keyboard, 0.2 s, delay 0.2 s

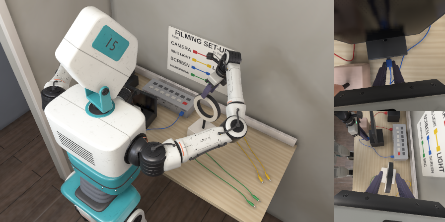R 217 945 1036, -24 94 24, 70 0 71, 48. L -153 1218 1080, 11 97 20, 87 0 -49, 20. Base. Camera 2049, 2 72 69, 100 -2 0

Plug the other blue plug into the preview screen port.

L> d1 w2 x9
